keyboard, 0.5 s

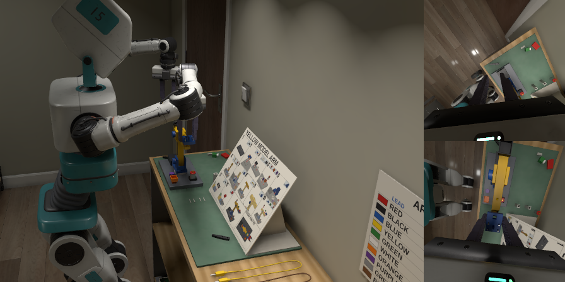R -76 667 1542, 0 100 2, 96 0 29, 43. L -173 633 1826, 0 100 0, 99 0 -14, 34. Base. Camera 1706, 1 40 91, 100 -3 0

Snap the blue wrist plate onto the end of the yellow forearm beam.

R> f10 x11
